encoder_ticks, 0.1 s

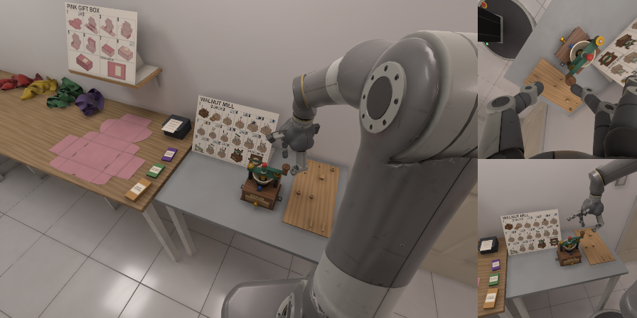R joints 17 12 11 114 -18 62 -34, 525 -53 316, 4 1 -100, 98 21 4, 51, tips 0 -38 176, 30 122 159, 0 36 178, -30 121 161. Torso joints 812. Base. Camera 18 152 900, 67 -4 -74, -6 -100 0
2244,2181,2177,3345,1841,2748,1661,51,0,-38,176,30,122,159,0,36,178,-30,121,161,812,0,0,2048

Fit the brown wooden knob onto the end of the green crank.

2247,2156,2177,3362,1842,2765,1651,51,0,-39,176,30,125,157,0,35,178,-30,124,158,812,0,0,2048
